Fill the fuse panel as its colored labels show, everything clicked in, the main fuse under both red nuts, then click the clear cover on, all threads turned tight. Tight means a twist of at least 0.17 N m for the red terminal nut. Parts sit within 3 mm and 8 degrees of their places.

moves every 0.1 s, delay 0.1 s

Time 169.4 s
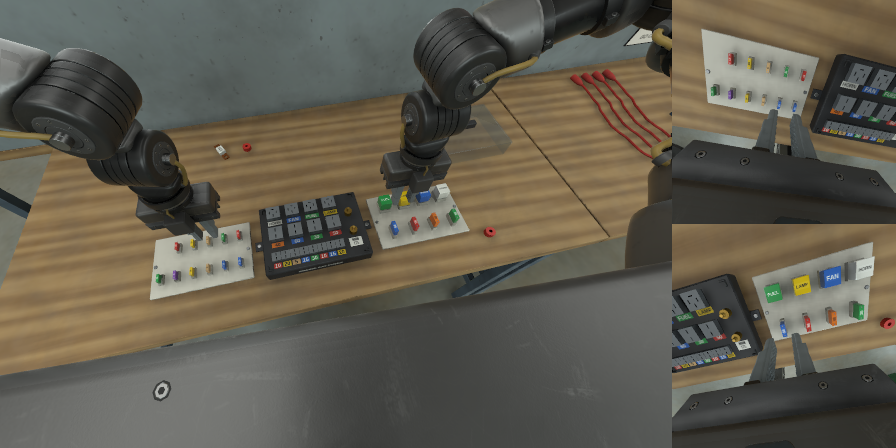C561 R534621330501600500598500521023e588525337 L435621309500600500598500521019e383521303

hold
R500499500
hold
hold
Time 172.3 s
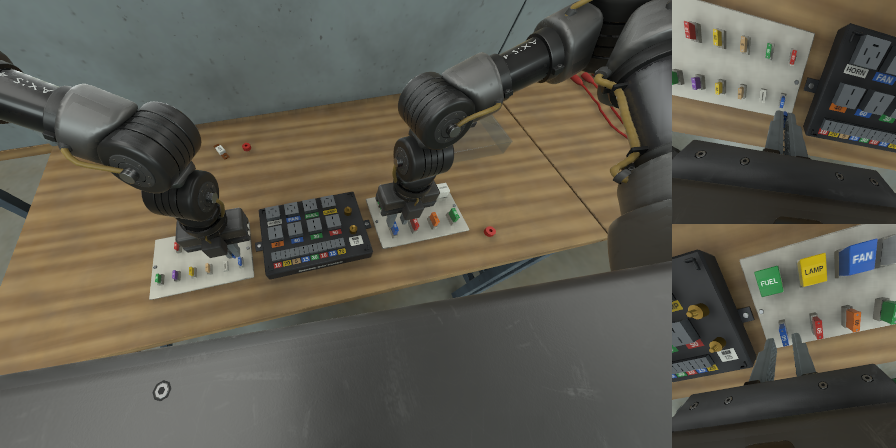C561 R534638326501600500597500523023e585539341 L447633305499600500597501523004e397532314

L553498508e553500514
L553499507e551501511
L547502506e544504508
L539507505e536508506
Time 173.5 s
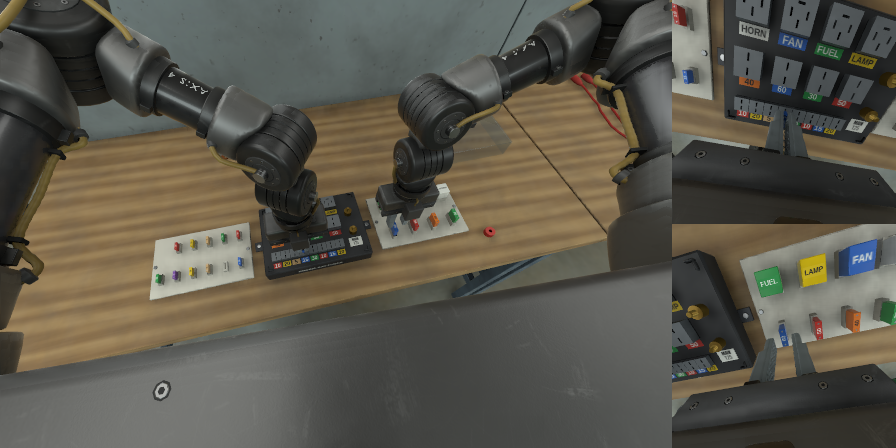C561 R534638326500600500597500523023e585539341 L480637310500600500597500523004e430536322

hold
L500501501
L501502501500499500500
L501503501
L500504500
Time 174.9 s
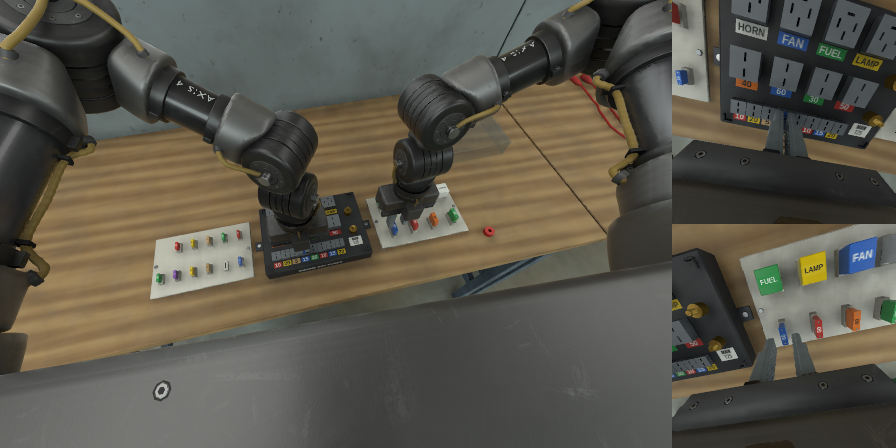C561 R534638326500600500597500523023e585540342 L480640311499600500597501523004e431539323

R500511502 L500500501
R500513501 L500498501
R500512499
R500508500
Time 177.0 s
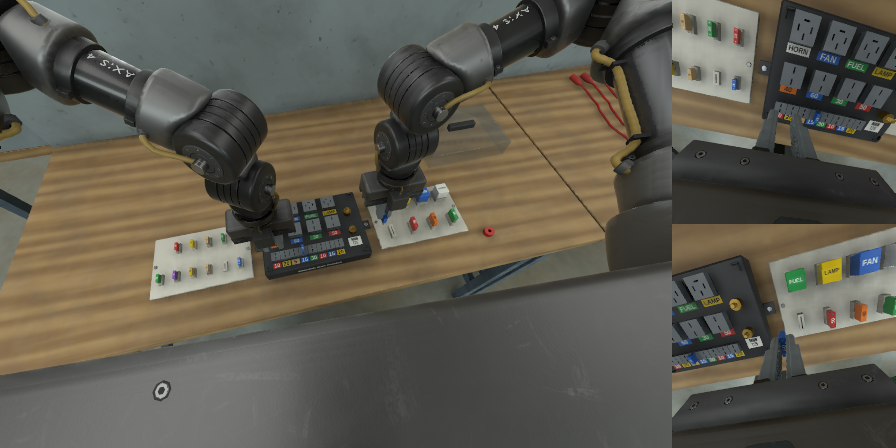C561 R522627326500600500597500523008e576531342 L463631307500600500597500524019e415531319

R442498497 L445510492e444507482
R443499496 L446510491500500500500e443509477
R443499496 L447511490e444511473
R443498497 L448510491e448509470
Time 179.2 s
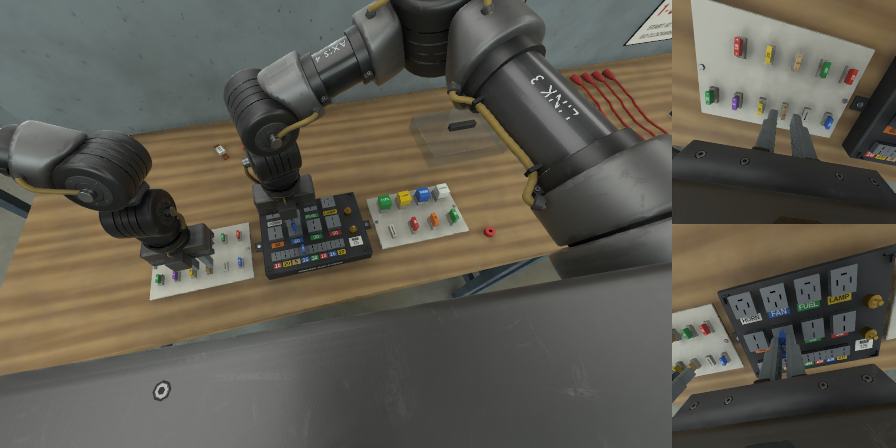C561 R475633323500600500597500523008e527537336 L426642301500600500597500523019e374540301

R500509500
R500511500
R500512500
R500514500
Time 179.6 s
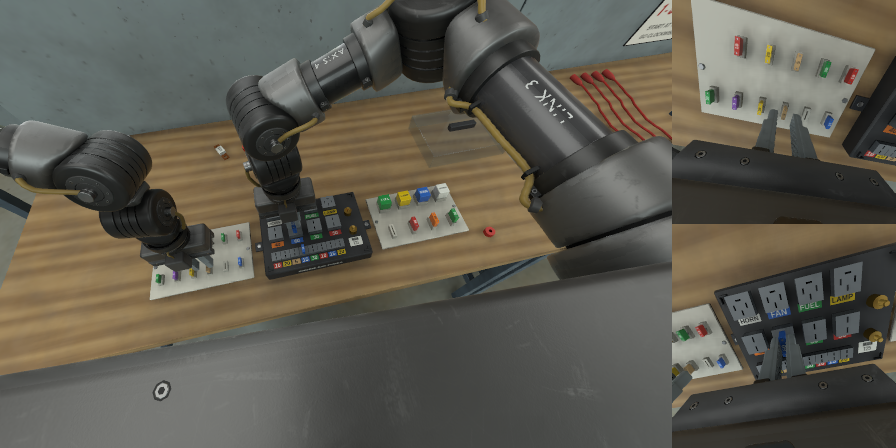C561 R474636323500600500597500523008e527539337 L426642301500600500597500523019e374540301

R500515501e498506500
Re498507500
hold
hold
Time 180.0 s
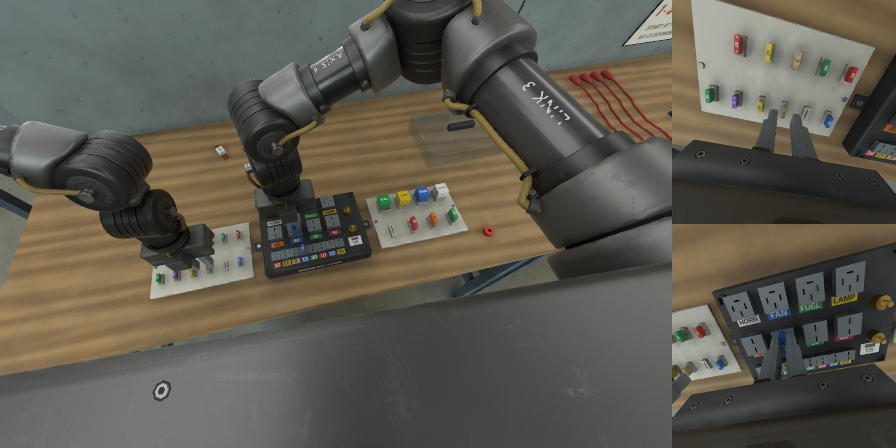C561 R474637324500600500597500523008e526539338 L425642302500600500597500523019e374540302

hold
R500508501 L500504501
R500502501 L500508501
R500500501 L500510501
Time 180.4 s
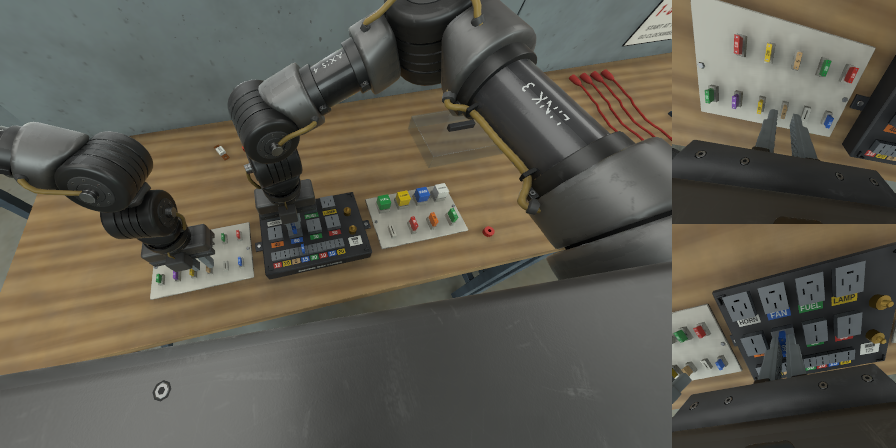C561 R474637324500600500597500523008e526540337 L426643301500600500597500523019e374541302

R500499500 L500509501
R500498500 L501508500
L500506499
L500503500
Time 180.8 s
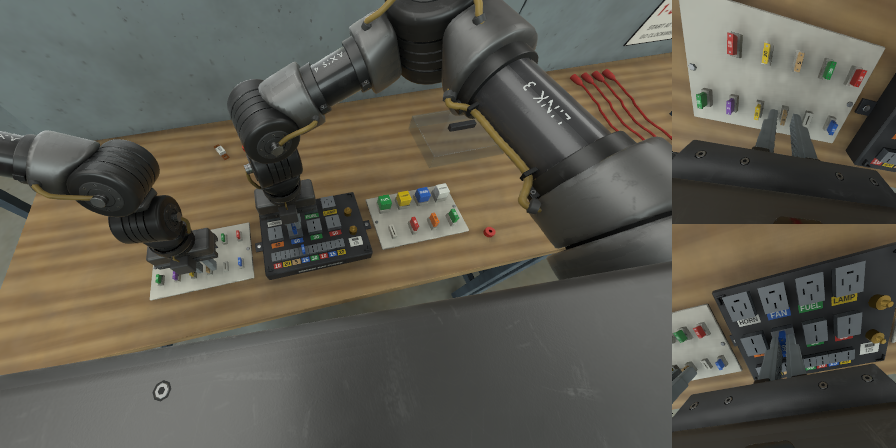C561 R475637323500600500597500523008e527539336 L426647301500600500597500523019e375544302

hold
hold
hold
R500498500500500500510 L500500499500501500481
hold
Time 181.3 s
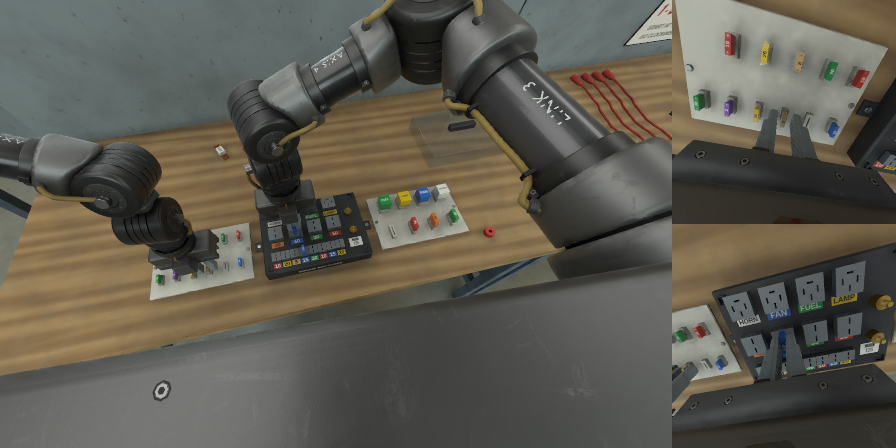C561 R475637323500600500597500523008e527539336 L426647301500600500597500523019e375545302

hold
R501500500
hold
hold
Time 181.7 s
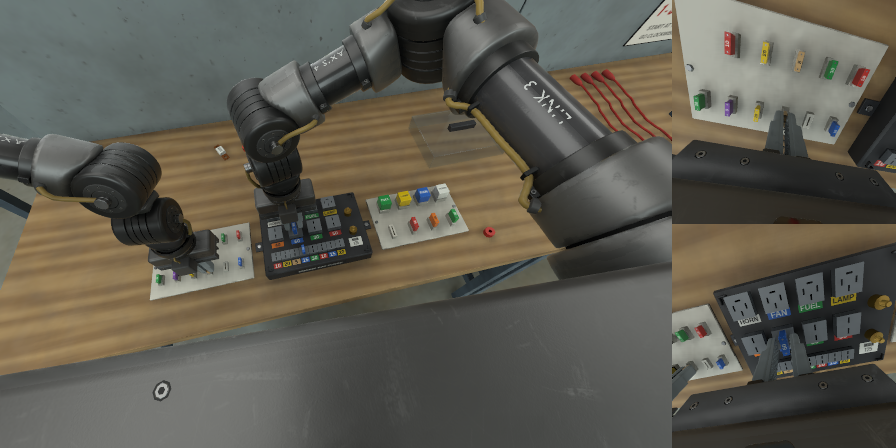C561 R475636323500600500597500523018e527539336 L426647301500600500597500523004e375545302

R500496500 L501496500
R500488500 L501488500
R505477501 L506477501
R515466504 L516466502
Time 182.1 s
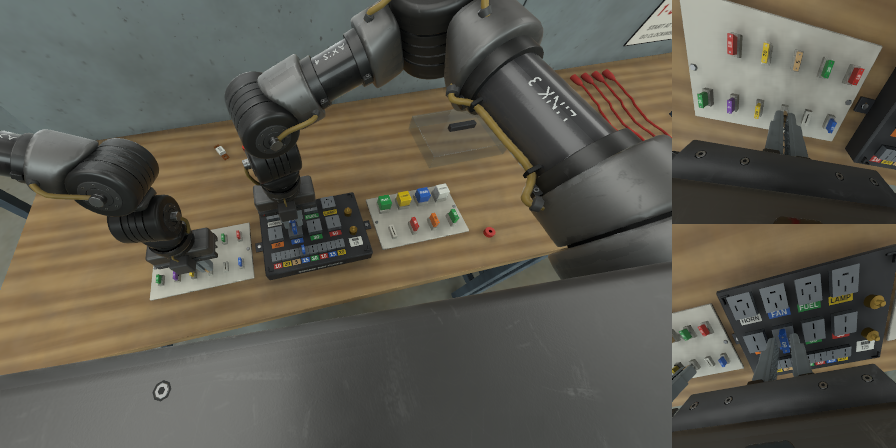C561 R475633323501600500597499523018e527538336 L426644301500600500597500523004e375543302

R529469509 L531467504e531469517
R543483514 L546479507e548478527
R552498516 L554491509e556489530
R555504518500500500500 L557497510e558496527
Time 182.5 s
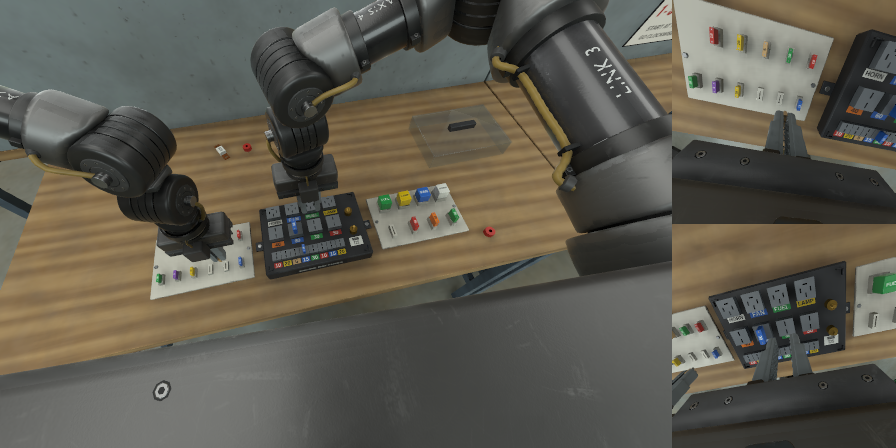C561 R488623328500600500597500523018e539529339 L440633303500600500597500523004e386532309

R554506518500500500524e553499506 L556499508e557499522
R553505517e553499503 L556498507e556500518
R552504516e552500500 L553500507e552502514
R553506516e552503498 L549504507e547506510
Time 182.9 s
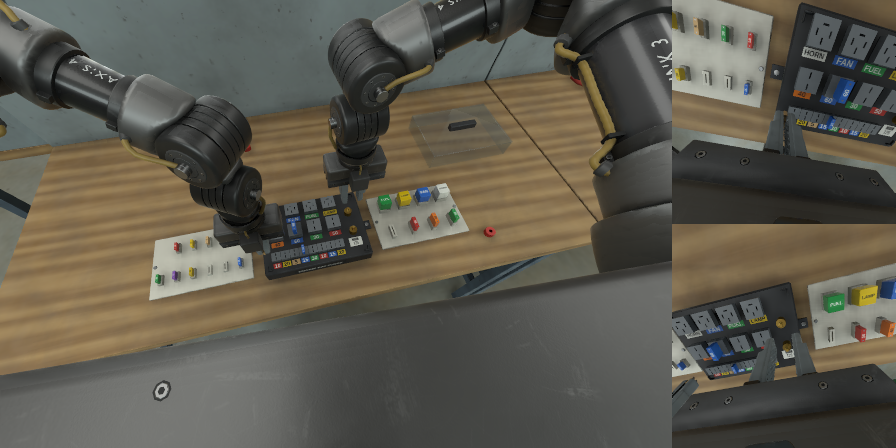C561 R510625335500600500597500523030e561528342 L463632307499600499597501523004e411531318

R554506517e553503494 L536509505e534510507
R553506517e552503491 L517513503e516512505
R553506517e551504488 L504512501e506511503
R552505518e550503486 L499506500
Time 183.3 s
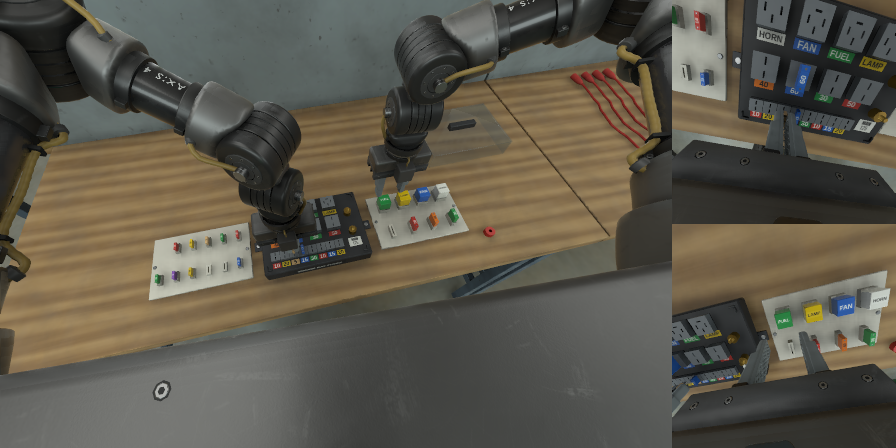C562 R532628342500600500597500523042e583530339 L475636308500600499597501523004e425534321

R552505517
R554505517
R552507516
R550511516
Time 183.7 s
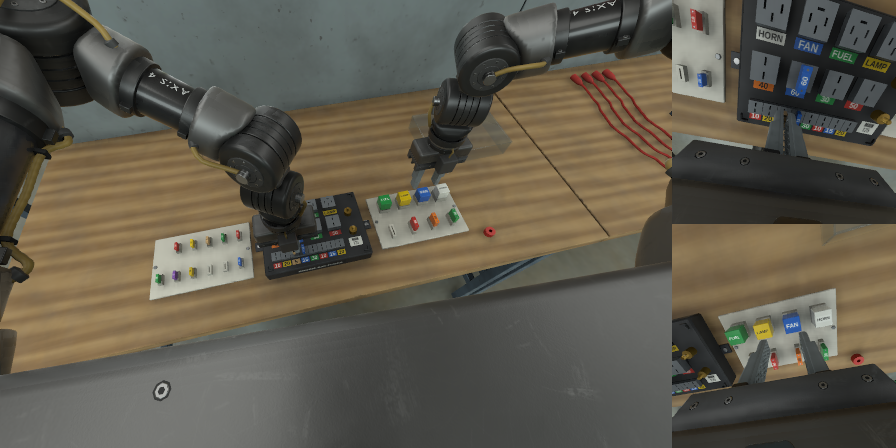C561 R554630349500600500597500523042e603532333 L475637308500600500597500523004e425536321

R537515512
R519517507e509509496
R506514502e502506500
R500507500e500504501
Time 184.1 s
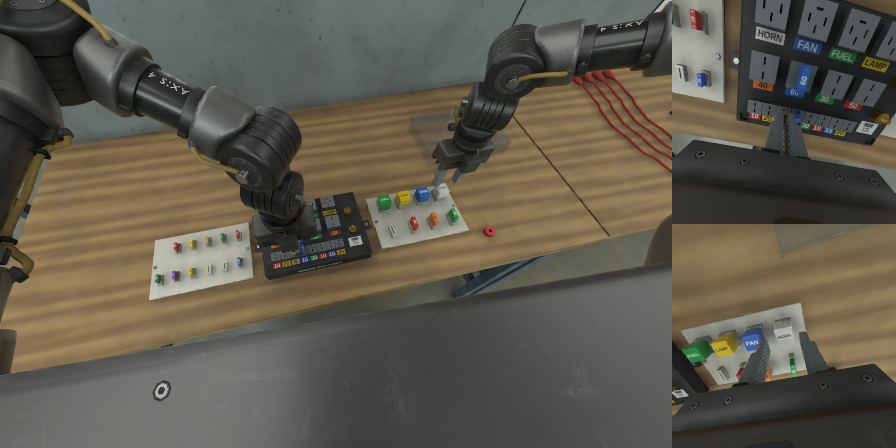C561 R567636354500600500597500523042e613536328 L475637309500600500597500523004e425536321

hold
hold
hold
hold
hold
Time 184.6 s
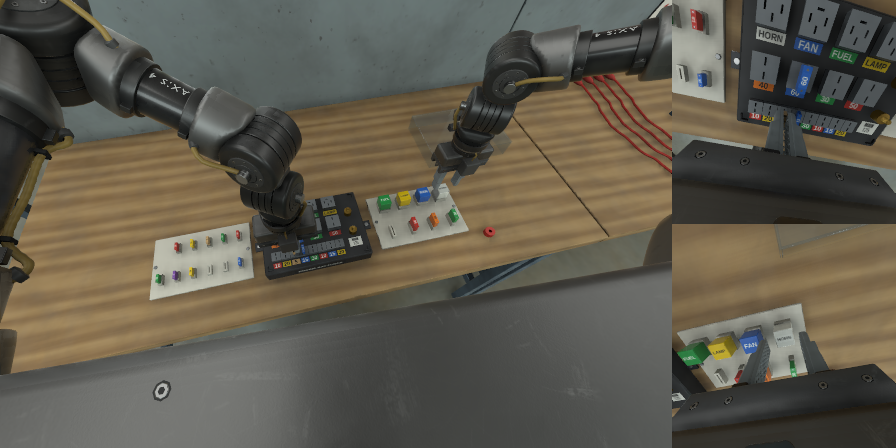C561 R567637353500600500597500523042e613537328 L475637309500600500597500523004e425536321

R500500500 L500501500
L500503499500499500500
L500504499
L499505500
L500508500
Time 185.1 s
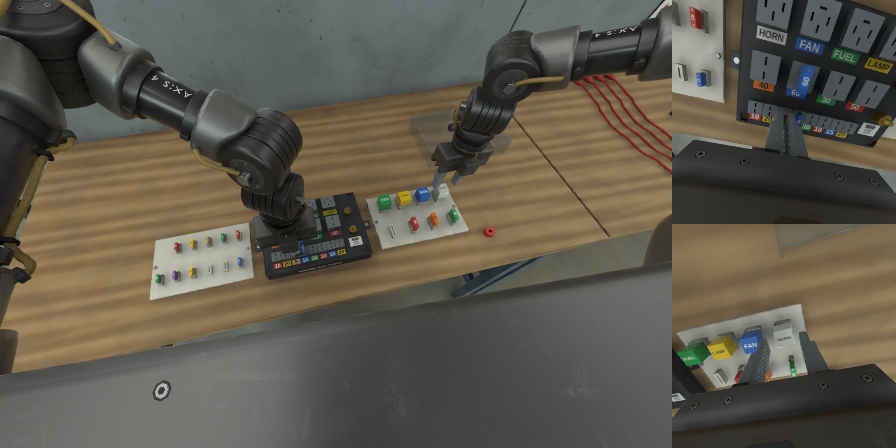C561 R567638353500600500597500523042e613537328 L475638308500600500597500523004e426537322

L500511500
L500515500
L500518500
hold
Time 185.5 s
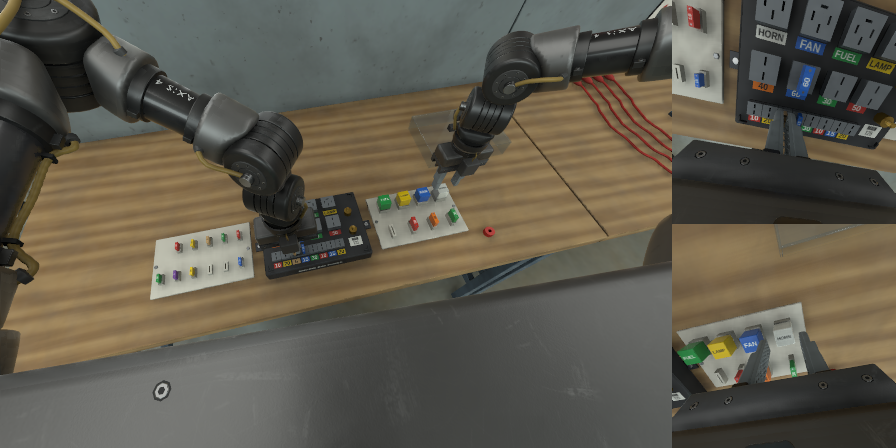C561 R567638354500600500597500523042e613537329 L475640309500600500597500523004e426538322

L500515500
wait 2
R500504502 L500508500
R500508502 L500503500
R500512501 L500500500
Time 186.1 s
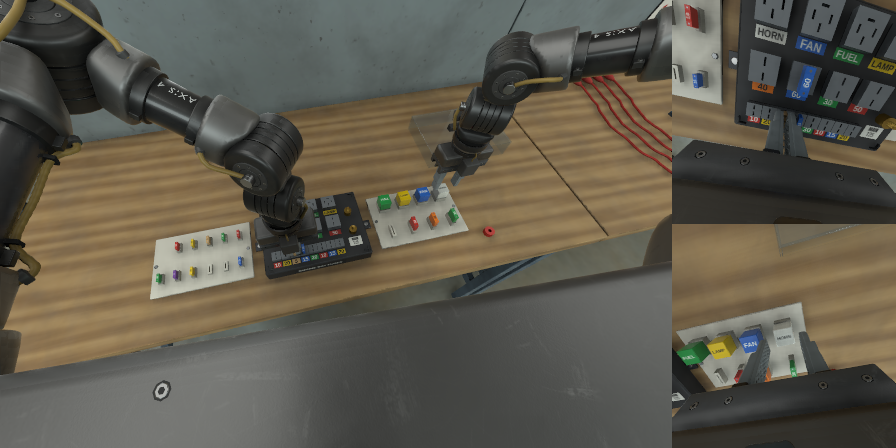C561 R567638354500600500597500523042e613538329 L475640309500600500597500523004e426539323

R500514500e501515501 L500499500
R500512500e503515500
R500509500
hold
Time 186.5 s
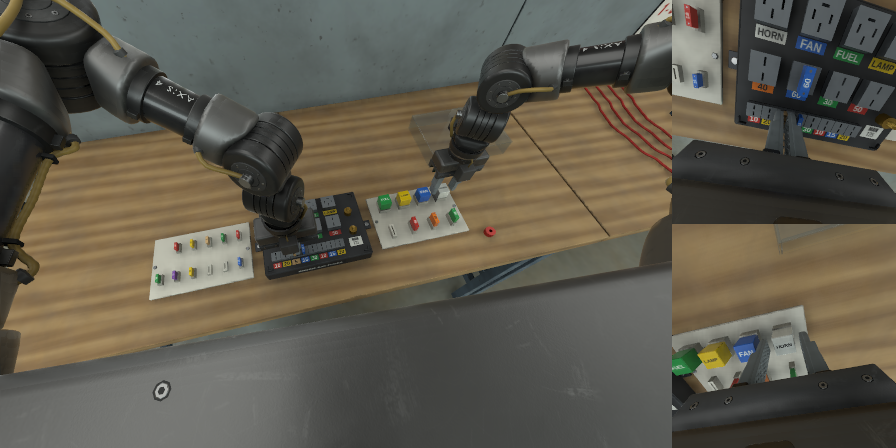C561 R567643353500600500597500523042e613542329 L475640308500600500597500523004e426538322

R500502500
hold
hold
R500500499500500500460 L500499500500500500510
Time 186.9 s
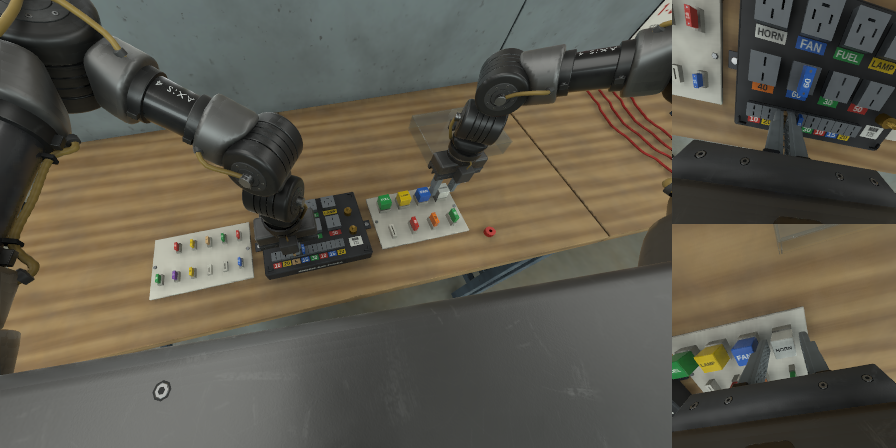C561 R568644354500600500597500523042e613543329 L475640308500600500597500523004e426538322

R500500499500500500460 L500499500500500500509
R500500500500500500461
hold
R500498500 L499499500
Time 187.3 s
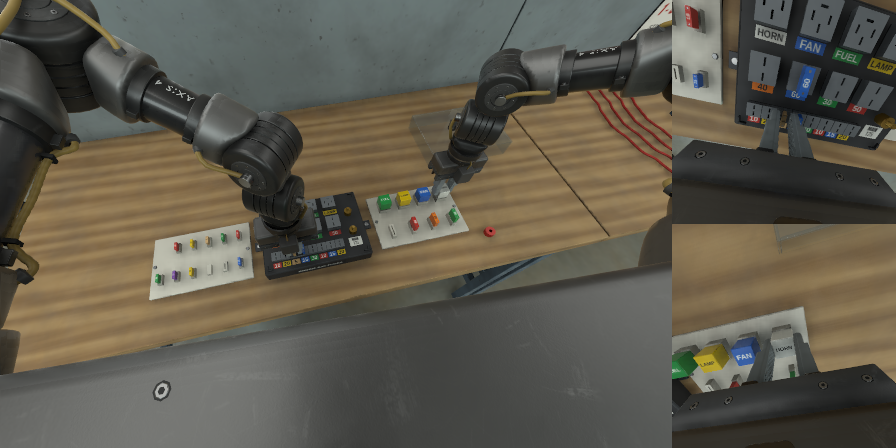C561 R568644353500600500597500523027e613543329 L475639309500600500597500523013e426538322

R500491500 L499493500
R498482500 L497485500
R492468498 L486477500
R484459496 L473474501e469474492
